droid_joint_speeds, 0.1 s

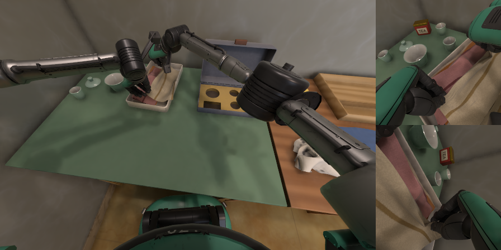R joints 90 -2 -72 38 69 -40 -46, 760 74 66, 52 -12 -85, 30 95 4, 0, tips 16 42 125, 21 53 126, 4 50 125, -13 47 121, -28 49 109. L joints 103 41 -98 107 51 -85 130, 588 124 66, 20 -27 -94, -61 -78 10, 0, tips 16 -45 123, 23 -54 127, 5 -41 122, -13 -47 121, -28 -49 109. Torso joints 158. Base. Head -4 44. Camera 181 -5 423, 53 -5 -85, -7 -100 2

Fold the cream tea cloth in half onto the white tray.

[0.07, -0.20, -0.31, -0.29, 0.30, 0.31, -0.07, 1.00, 0.000, 0.000, 0.000, 0.000, 0.000, 0.000, 0.000, 0.000, 0.000, 0.000, 0.000, 0.000, 0.000, 0.000, 0.000, -0.02, 0.13, -0.06, -0.01, -0.04, 0.13, -0.08, 1.00, 0.000, 0.000, 0.000, 0.000, 0.000, 0.000, 0.000, 0.000, 0.000, 0.000, 0.000, 0.000, 0.000, 0.000, 0.000, 0.004, 0.000, 0.000, 0.00, 0.00, 0.00]
